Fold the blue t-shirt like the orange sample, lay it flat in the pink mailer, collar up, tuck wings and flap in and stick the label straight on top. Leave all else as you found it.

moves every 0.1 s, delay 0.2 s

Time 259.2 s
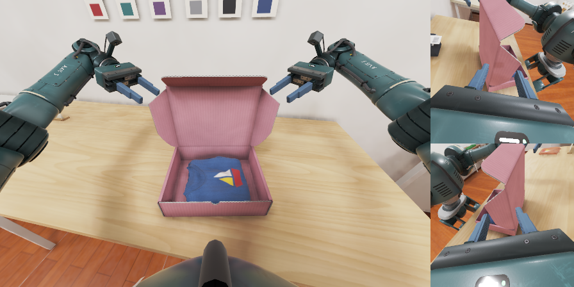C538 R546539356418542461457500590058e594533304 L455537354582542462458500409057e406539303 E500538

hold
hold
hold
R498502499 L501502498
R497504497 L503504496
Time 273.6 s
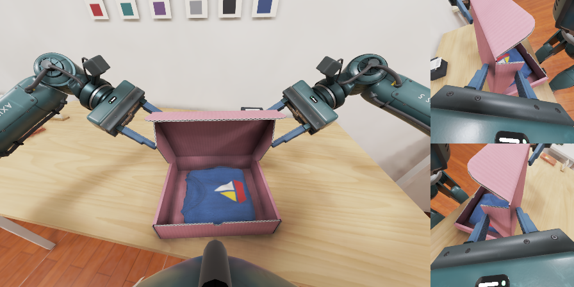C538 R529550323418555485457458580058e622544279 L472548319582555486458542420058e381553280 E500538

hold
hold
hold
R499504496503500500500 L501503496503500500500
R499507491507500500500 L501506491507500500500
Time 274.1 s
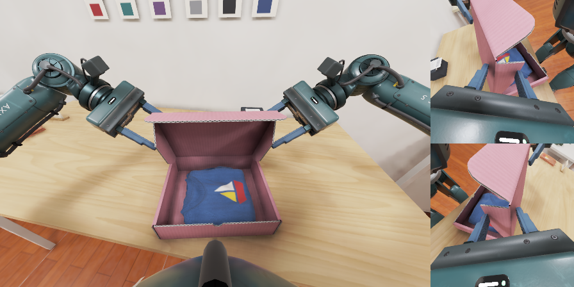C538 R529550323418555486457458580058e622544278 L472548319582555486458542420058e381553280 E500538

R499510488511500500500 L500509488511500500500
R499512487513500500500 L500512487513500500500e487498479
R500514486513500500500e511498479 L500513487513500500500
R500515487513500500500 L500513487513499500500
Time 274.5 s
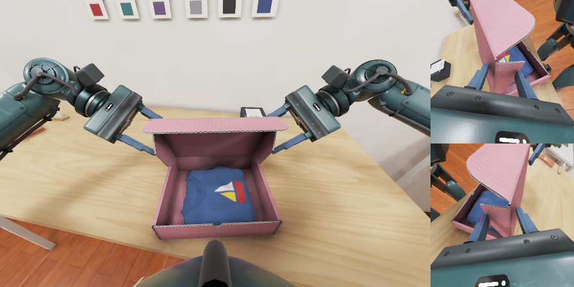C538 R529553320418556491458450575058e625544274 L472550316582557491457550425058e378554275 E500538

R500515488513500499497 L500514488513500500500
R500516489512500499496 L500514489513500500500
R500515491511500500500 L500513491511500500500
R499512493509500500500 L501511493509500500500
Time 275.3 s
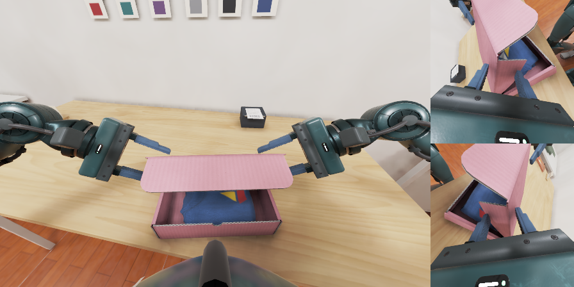C538 R529562311418556510458428554055e632544259 L472560307582556511458572445058e369551258 E500538

hold
R499500500500500500497
R499500501
R500500502 L501500502 B499500500
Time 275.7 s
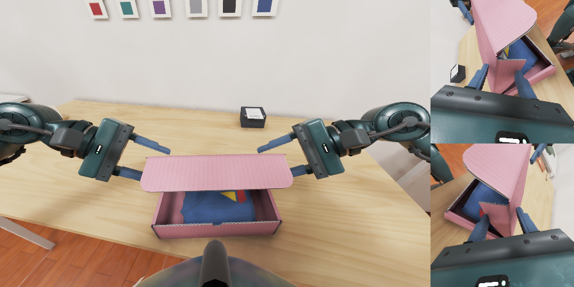C538 R529563311418556510457428554059e632544259 L472560307582556511458572445058e369551258 E500538

R500500504 L501500504 B497500500
R500500506 L500500506 B494500500
R499500508 L500500508 B492500500
R499500510 L500500509 B490500500
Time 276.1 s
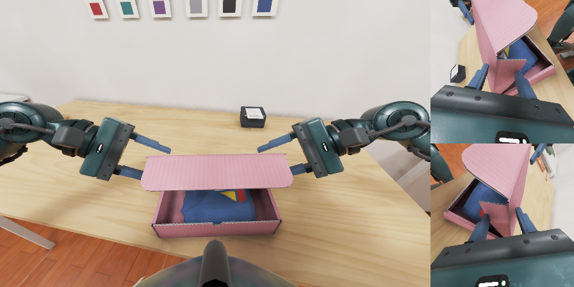C538 R529562312418556510457428554057e632544259 L472560308582556511458572445058e370552259 E500538

R500500512 L501501511 B489500500
R500500513 L501501513 B487500500
R500500514 L500500515 B486500500
R499501514 L500500515 B485500500
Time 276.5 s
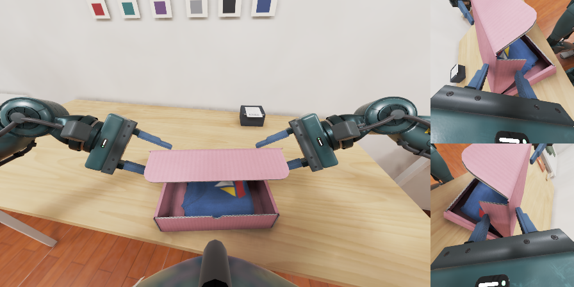C538 R529562316418556510457428554057e631545263 L472560312582556511458572445058e371553262 E500538

R499501515 L500500515 B485500500
R499500515 L501500515 B485500500
R499500515 L501500515 B485500500
R499500515 L500501515 B485500500
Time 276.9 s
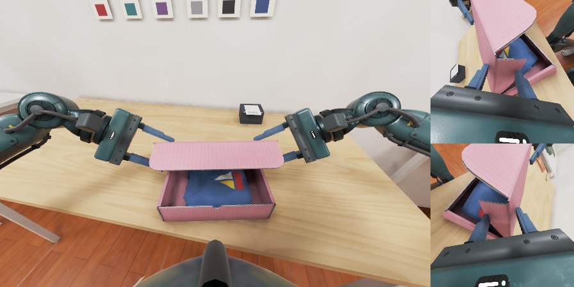C538 R529563323418556510457428554057e629546267 L472560319582556510457572445058e373555266 E500538

R500500514 L500501513 B486500500
R500500512 L500501512 B488500500
R499500511 L500500511 B489500500
R499500509 L500500509 B491500500
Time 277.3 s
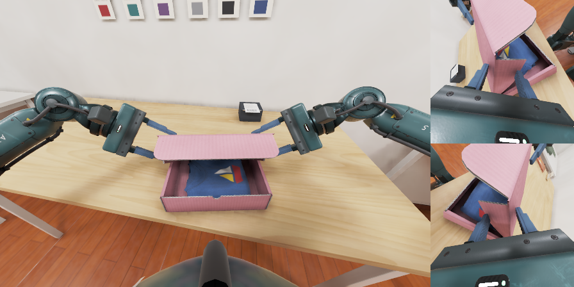C538 R529563329418556510457428554057e626547272 L472560325582556511458572445058e376557271 E500538

R499500507 L501500507 B493500500
R500500505 L501501505 B495500500
R500500503 L501501503
hold
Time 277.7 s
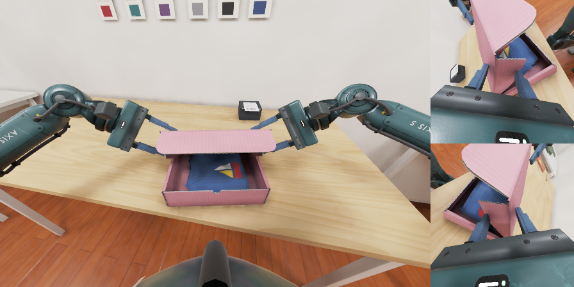C538 R529563333418556510457428554057e625547274 L472560329582556511458572445058e378558274 E500538

hold
R500505498504500500500 L500505498504500500500
R500510495508500500500 L500510494508500500500
R500515492510500500500 L500515492510500500500
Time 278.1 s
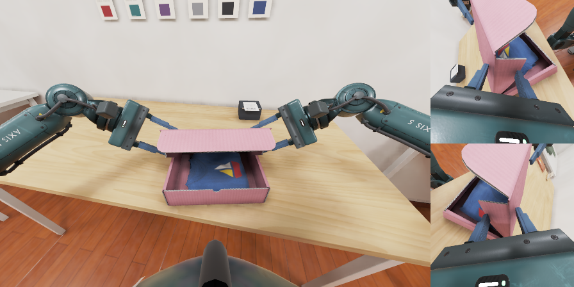C538 R529563334418556510457428554056e625547275 L472560330582556511458572445058e378558274 E500538

R500518491512500500500 L500517491512500500500
R500518492513500500500 L500518492513500500500
R499516494511500500500 L500515493512500501500
R499510496507500500500 L500509496
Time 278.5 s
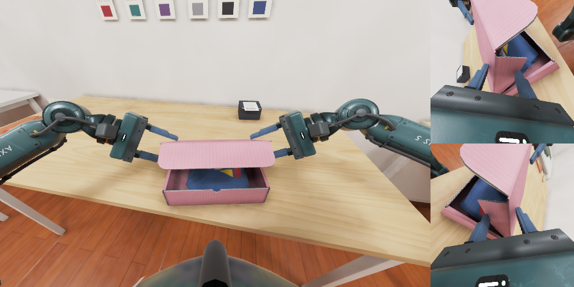C538 R529568331418554518457420543057e628549269 L472566327582554519458580457058e374559267 E500538

L500503499502500500500
R500501500
L501500500
hold
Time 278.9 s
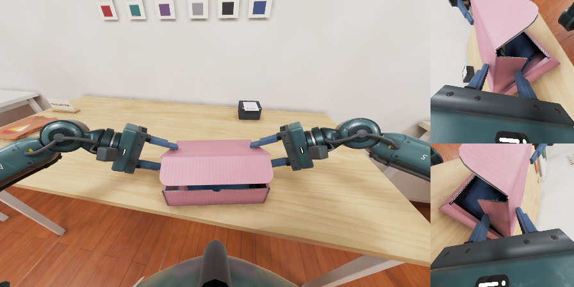C538 R529573329418551524457416533057e629550264 L472570325582552525457584466058e372559262 E500538

L500500500
R503501500 L497500500
R506501501 L494500501
R508499501 L492498501
R508497501 L492497502
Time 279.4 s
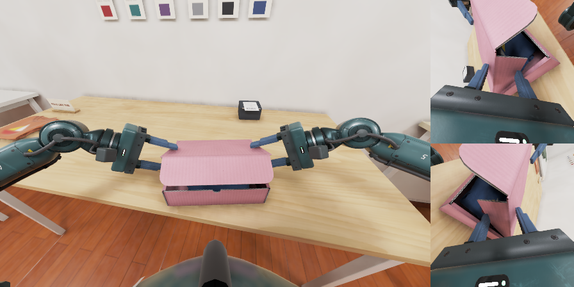C538 R529573329418552524457416533057e630550264 L471570325582552525457584466058e372558261 E500538

R506496502 L494496502
R504495503 L496496502
L498497502
hold
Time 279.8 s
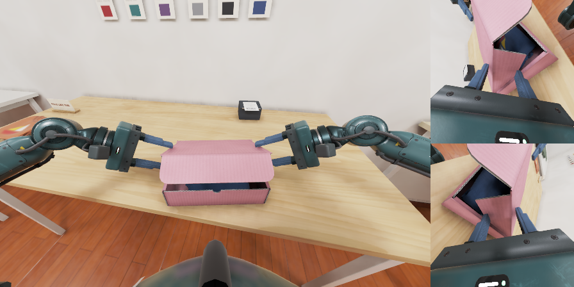C538 R532572329418552524457416534056e630550262 L468569325582552525458584466057e371557260 E500538

hold
R500500500
R501499500
R504493499499502499500
R507486497497504498500
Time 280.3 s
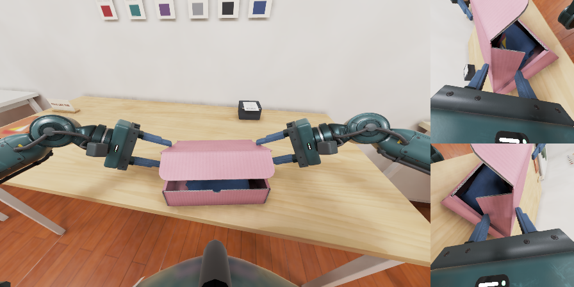C538 R533571330418552524457416533056e630549262 L467568326582552525457584466057e371557260 E500538

R510478495496506496500
R511474493495508494503
R508473492493510493500
R504475492492512492500
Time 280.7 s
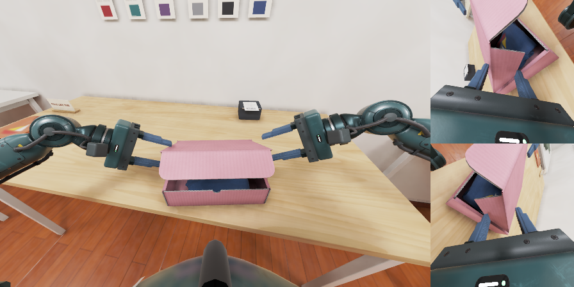C538 R536563328422556527456420540056e631547260 L468568326582552525458584466058e371557260 E500538

R497479491491513491500
R491483491491513491500
R486486491491513492500e487482527
R483489491491513492500
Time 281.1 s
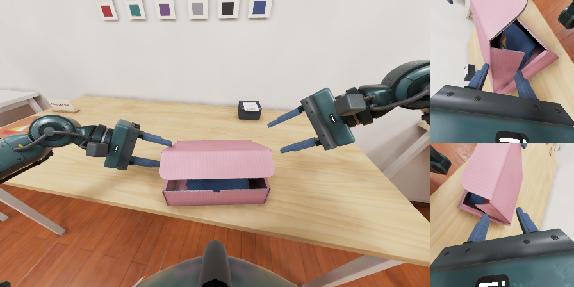C538 R537553325436569532455432558059e630542264 L468568326582552525458584466058e371557260 E500538

R481492491491513491500
R480496492491514491503
R479499492492514492500
R478501493492513492500
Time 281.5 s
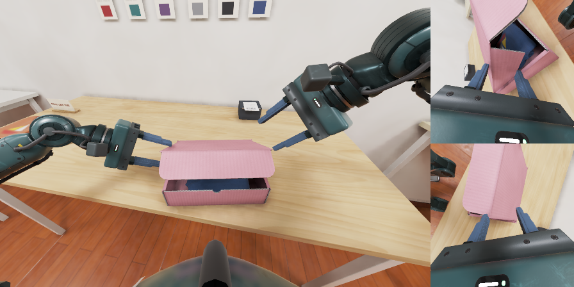C538 R529548320452581533460446574060e623533277 L468568326582552525457584466058e371557260 E500538

R476503493491513491500
R473504494491513491500
R471504494492513492500
R469504494492513492503
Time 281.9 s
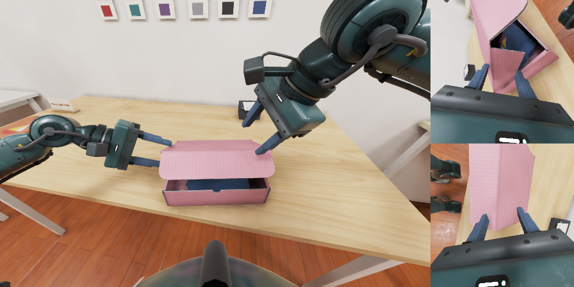C538 R519549317471591530471462587062e609523291 L468568326582552525457584466058e371557260 E500538

R468506494491513492500
R468508495492513492500
R471513497493511493500
R475518498494509494503
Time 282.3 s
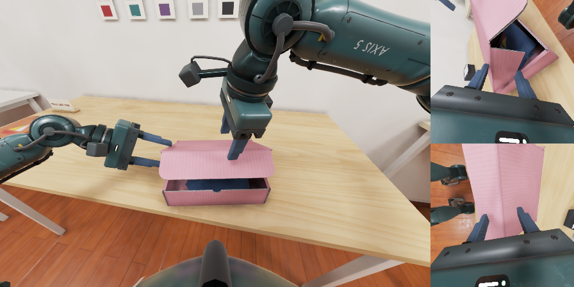C538 R505551315488597522485476596062e588514301 L468568326582552525457584466058e371557260 E500538

R481517498496507496500
R486513499497504498500
R492507500498502499500
hold
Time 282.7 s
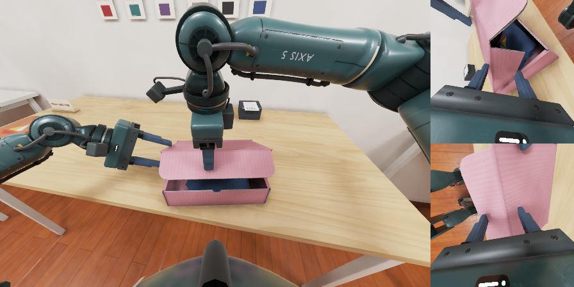C538 R495558314499599515496485599065e572513306 L468568326582552525458584466058e371557260 E500538

hold
hold
R500503500
R500507501
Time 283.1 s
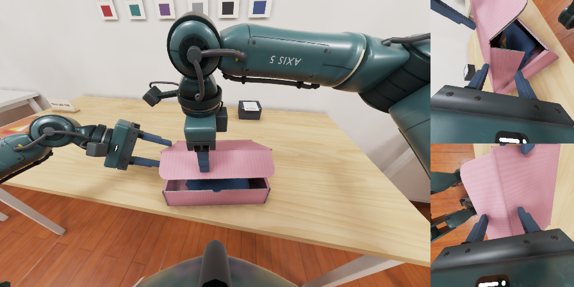C538 R494560314500599514497486599065e569513307 L468568326582552525458584466058e371557260 E500538

R500510501e501500500
R501510500e501501500
R501506500
hold
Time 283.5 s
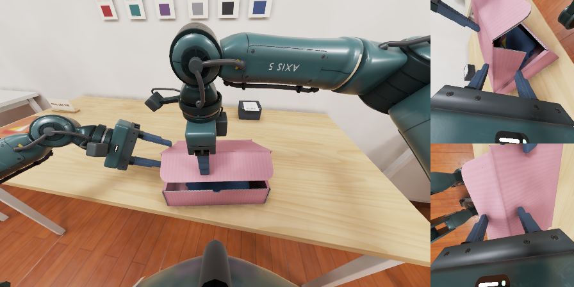C538 R494562314500599514497486599065e569514307 L468568326582552525457584466057e371557260 E500538

hold
R500501500
L499499501
L495495504500501501500
L491490508500502503504
L488486513499502506500
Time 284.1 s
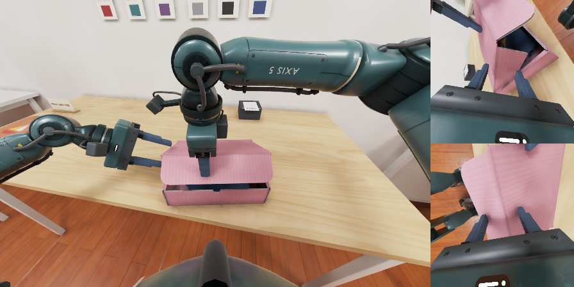C538 R494563314500599514497486599065e570514307 L467568326582552525457584466057e371557260 E500538

L487485518499503508510
L491488523499505511500
L497493528499506514508
L501496531499506515500
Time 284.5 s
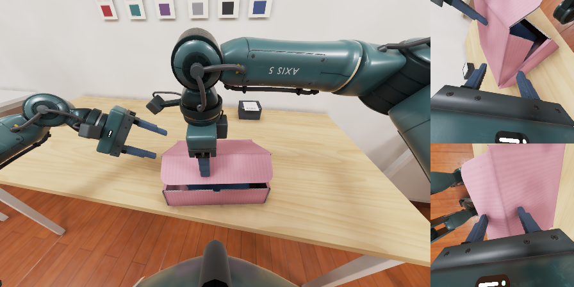C538 R494563314500599514497486599065e570514307 L462562331578558522450580467069e373557266 E500538

L502498532499506516507
L502499532499506516500
L502501530499506515507
L504503527499507515500
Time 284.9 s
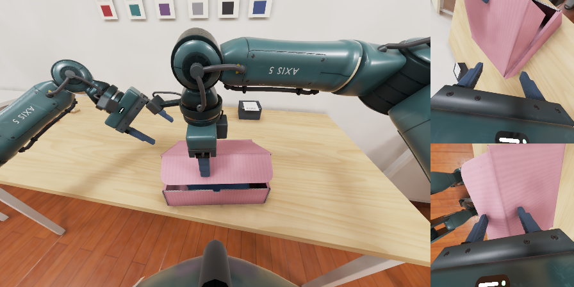C538 R494563314500599514497486599065e570514307 L462560345565575514430566472084e385554285 E500538

L507505524500507516506
L512507521500506516500
L517509519500506516506
L522512517499506516500
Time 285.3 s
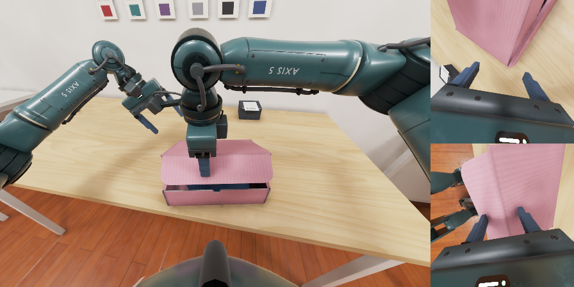C538 R494563314500599514497486599065e570514307 L464561357547588507414547479097e399547299 E500538

L525514515499506516504
L527517512500506515500
L528520510500506515500
L528527507499506515500
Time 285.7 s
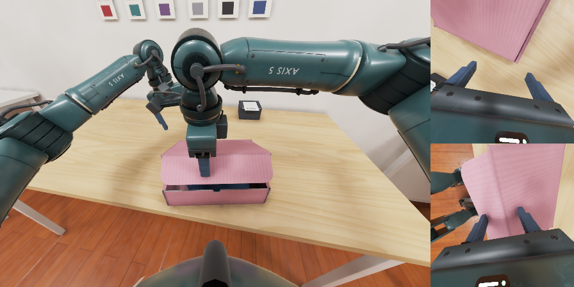C538 R494563314500599514497486599065e570514307 L473566365524597502404524487107e417540308 E500538

L528533504500506513500
L520534501500504508500
L509531499
L503525498
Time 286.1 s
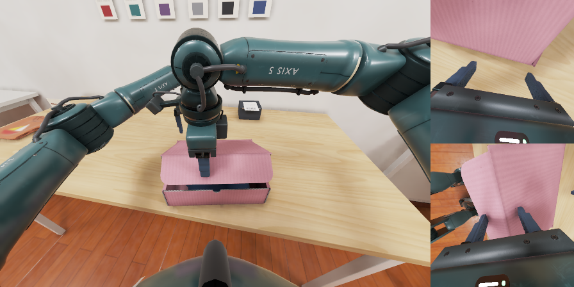C538 R494563314500599514497486599065e569514307 L486577368503600500400503496107e436539313 E500538

L501518498
L501510499
L500503500
hold
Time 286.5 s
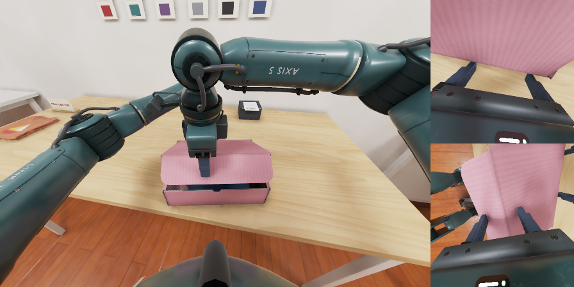C538 R494563314500599514497486599065e570514307 L488589367500600500400500498107e437545313 E500538

hold
R500502499503500500500 L500500498
R501503498506500500495 L500500496
R501502499509500500500 L500500495
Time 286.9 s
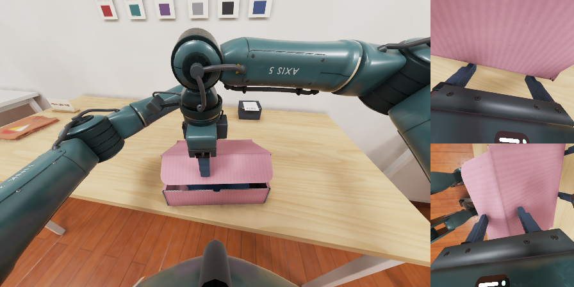C538 R494563314500599514497486599065e570514307 L488589367500600500400500498107e437545313 E500538

R501502500512500500492 L500500496
R500502501512500501500
R500502502512500501497
R500502502512500500500
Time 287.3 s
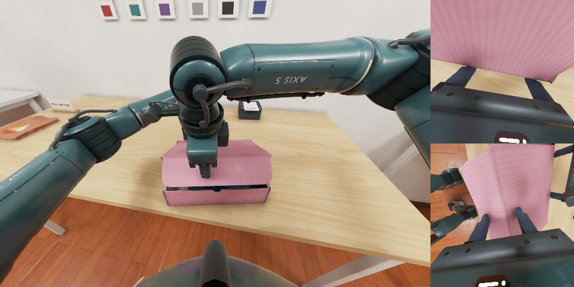C538 R494564313499596529497471596057e570512306 L488589365500600500400500498107e436546313 E500538

R500502502512500500497
R500502503513500500500
R500502503513500500496
R500502503512500500500
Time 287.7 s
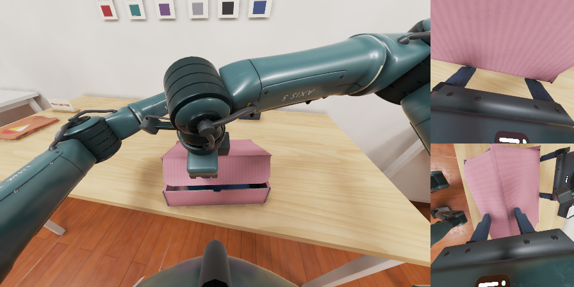C538 R494565314498589546497454589052e569509305 L488589365500600500400500498107e436546313 E500538

R500501503512500500497
R500501503512500500500 L500500499
R500501504512500500500
R500501504510500500500
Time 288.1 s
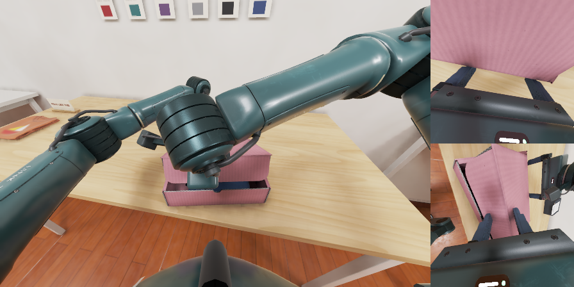C538 R494565314498579562497438579046e566506304 L488589365500600500400500498107e436546313 E500538

R500501503508500501500
hold
R500501502502501500497
R500501502501501499497
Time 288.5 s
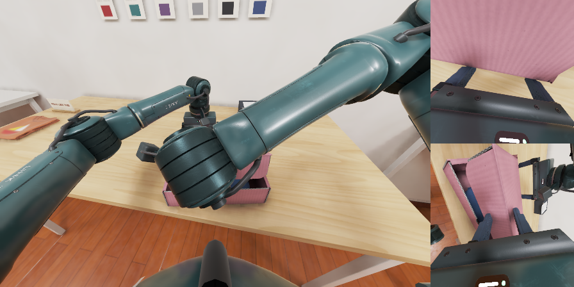C538 R494566315497570572498428570046e563505303 L488589365500600500400500498107e435546313 E500538

hold
R500500502500500500500
hold
hold
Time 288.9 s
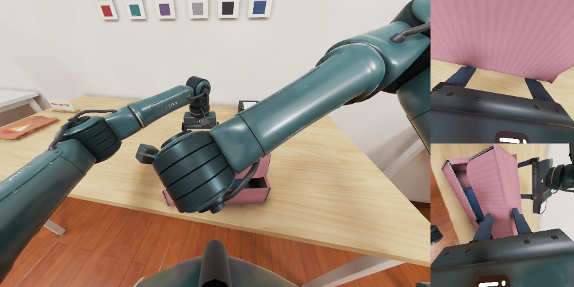C538 R494566315498569572497428569044e562504303 L488589365500600500400500498107e435546313 E500538

hold
R500504501501500500500
R500507501502500500500
R500511500502500500500
R501513500502501500497
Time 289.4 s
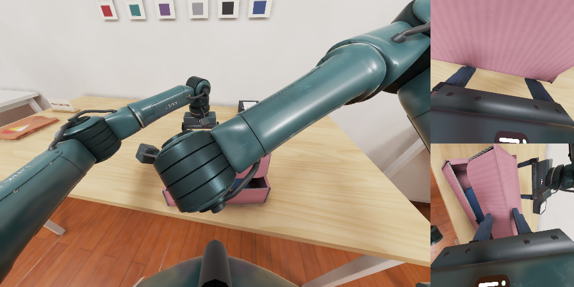C538 R494566315497569572498428569044e562504303 L488589365500600500400500498107e435546313 E500538

R501513501
R500512501
hold
hold
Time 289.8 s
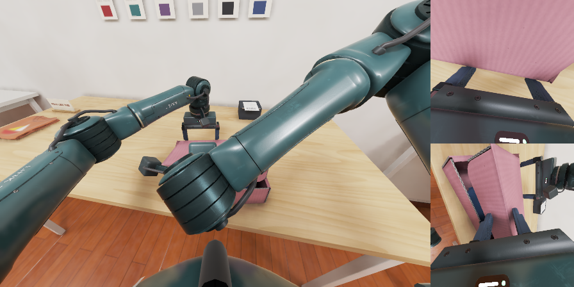C538 R494570314497567574498426567043e559506305 L488589365500600500400500498107e435546313 E500538

R501502502
hold
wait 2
R501505502
R501508501
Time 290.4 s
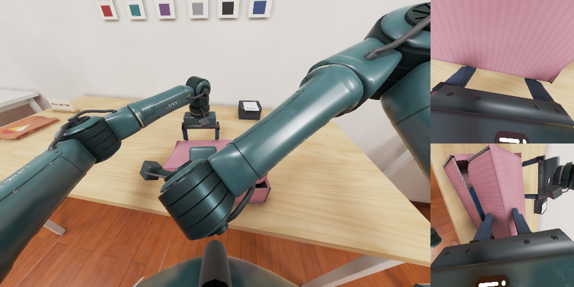C538 R494572314497567574498425567043e558507305 L488589365500600500400500498107e435546313 E500538

R500510500
R500512500
R500512500
R500510500
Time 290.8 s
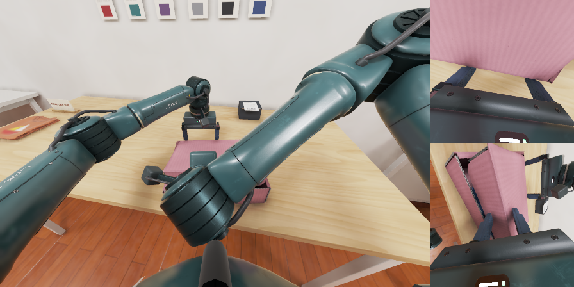C538 R494575313497567574498425567043e557508305 L488589366500600501400500497107e435546313 E500538

R500506501
R500503502
hold
hold
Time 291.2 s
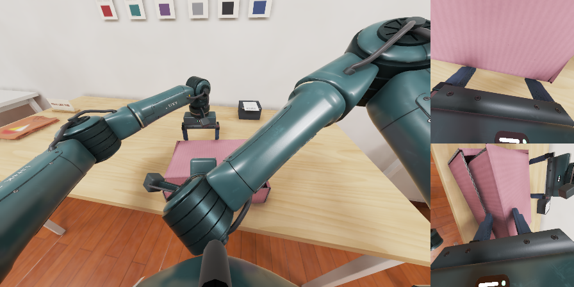C538 R494578313498567575498425567043e555510306 L488589366500600501400500497107e435546313 E500538

R500501499493500499504
R501501495486500499507e515501501
R501501495483500500500e519502501
R500501495482500500500
R500502495481500499500
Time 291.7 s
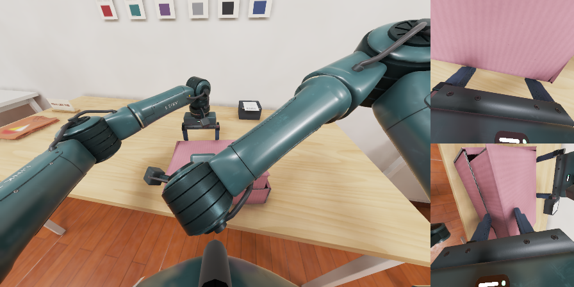C538 R494578311498576565497435576050e558510306 L488590365500600500400500498107e435546312 E500538

R500503496481500499500
R500505496482500500500
R500507497483500500500
R500508497484500499500
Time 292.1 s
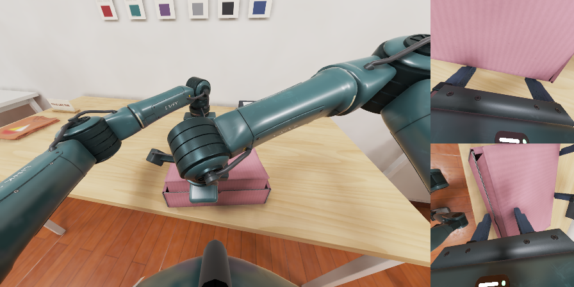C538 R494579310499591542497458591050e566514307 L488590365500600500400500498107e435546313 E500538

R500508498486500499500
R500508499490500500500
R500509499494500500500
R500508500
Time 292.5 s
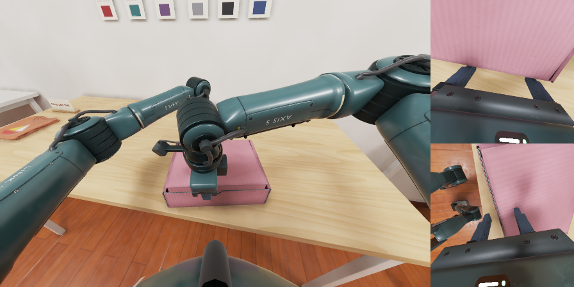C538 R494582309500598521497479598050e569519309 L488590365500600500400500498107e435546312 E500538

R500507500
R500506500
R500505500
hold
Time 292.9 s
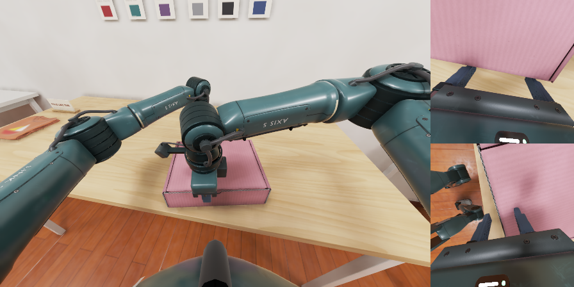C538 R494585309500598518497482598050e569522310 L488590365500600500400500498107e435546313 E500538

R500502500
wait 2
R500503500
R500504500
hold
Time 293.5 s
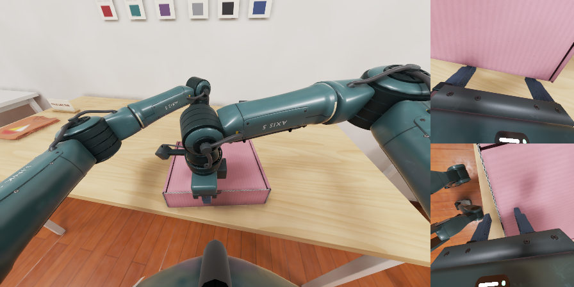C538 R494586309500598518497482598050e569523310 L488590365500600500400500498107e435546313 E500538

hold
hold
R500498500
R500495500
R500493500
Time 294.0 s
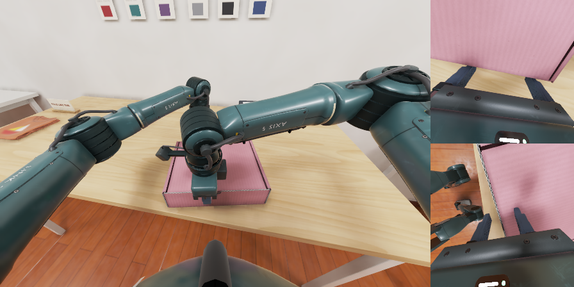C538 R494586309500598518497482598050e569523310 L488590365500600500400500498107e435546313 E500538

R500493500
R500495500
hold
hold
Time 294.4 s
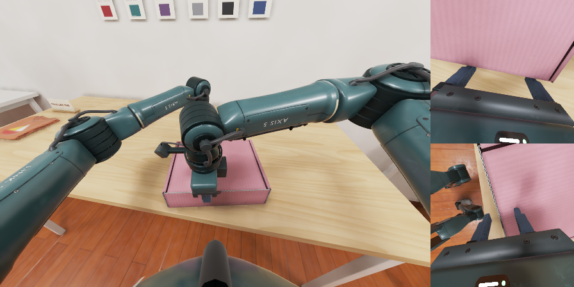C538 R494584308500598518497482598050e569522310 L488590365500600500400500498107e435546313 E500538

hold
R500502502507500500500
R500504504514500501500
R499504505516500501500
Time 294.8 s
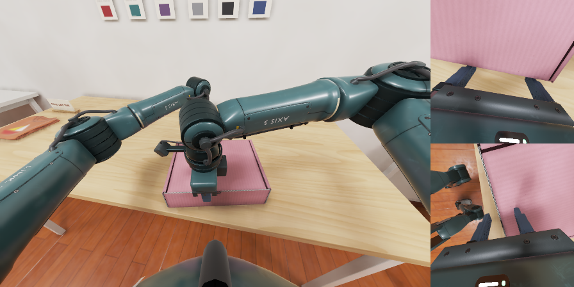C538 R494583309500598519497481598050e569522310 L488590365500600500400500498107e435546312 E500538

R500504506515500500500
R500504506514500500500
R500503506512500500500
R500501505508500500500
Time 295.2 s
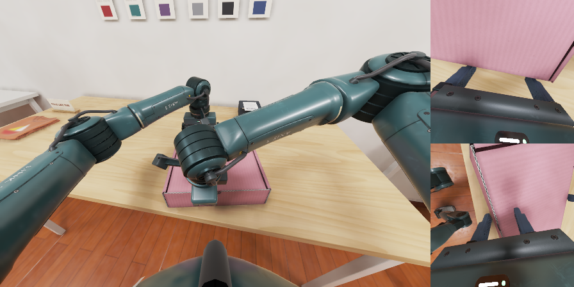C538 R494585311499591541497459591050e566519309 L488590365500600500400500498107e435546312 E500538

R500500504
R500500502501500500500
R500500502
hold
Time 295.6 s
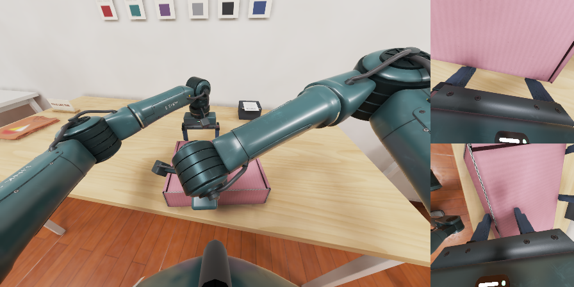C538 R494586312499587549497451587051e564517309 L488590365500600500400500498107e435546313 E500538

hold
Le500494501
Le498486501
Re500501500 L501499500e498480500
L500499500500500500500e500478500
